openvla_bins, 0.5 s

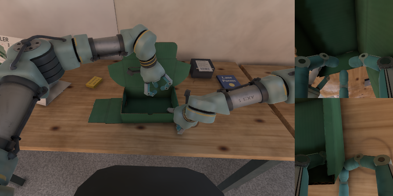R 135 99 624, -8 29 95, 80 59 -12, 10, tips 0 -20 132, 9 4 125, -8 4 125. L 48 -36 613, 28 60 75, -32 -68 66, 23, tips 0 19 133, 17 -9 132, -16 -10 132. Base. Head 2 45. Camera 523, 0 -71 -70

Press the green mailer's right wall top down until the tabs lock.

128 128 128 128 128 128 0 128 128 128 128 127 128 127 128 129 180 132 132 111 116 86 41 128 128 128 128 128 128 128 128 128 128 128 128 128 128
